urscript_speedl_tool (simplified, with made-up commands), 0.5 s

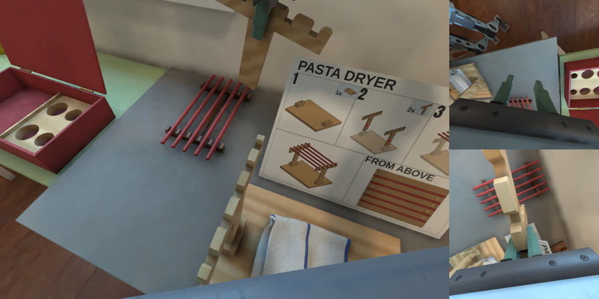R 67 179 411, -6 95 29, 56 -21 80, 12. L -391 225 151, 20 98 2, -63 12 77, 40. Base. Head -8 53. Camera 507, 0 80 60, 100 0 0

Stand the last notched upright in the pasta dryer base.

right: speedl(in_tool([0.013, -0.205, 0.005, 0.33, -0.44, 0.53]), a=5)
right: rq_move(255)
left: speedl(in_tool([0.000, 0.000, 0.000, 0.00, 0.00, 0.00]), a=5)
left: rq_move(162)
set_base([0.000, 0.000, 0.000])
set_head([0.00, 0.00])
